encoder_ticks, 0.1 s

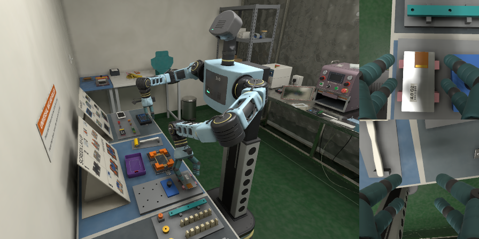R joints 34 66 -36 116 76 -102 138, 395 -310 145, -9 2 -100, -15 -99 0, 42, tips 19 -29 131, 19 29 131, -19 29 131, -19 -29 131. L joints 81 35 -111 113 68 -100 -97, 372 213 70, 0 52 -85, 100 0 0, 61, tips 19 39 131, 19 -38 131, -19 -38 131, -19 39 131. Torso joints 786. Base. Camera 685 845 708, -36 -82 -45, -92 40 -1
2430,2798,1634,3365,2911,890,3615,42,19,-29,131,19,29,131,-19,29,131,-19,-29,131,2966,2451,786,3329,2817,906,940,61,19,39,131,19,-38,131,-19,-38,131,-19,39,131,786,0,0,2048

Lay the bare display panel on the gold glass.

2430,2798,1634,3364,2911,890,3614,42,19,-30,131,19,29,131,-19,30,131,-19,-30,131,2963,2452,777,3329,2802,913,930,61,19,38,131,19,-39,131,-19,-38,131,-19,38,131,786,0,0,2048
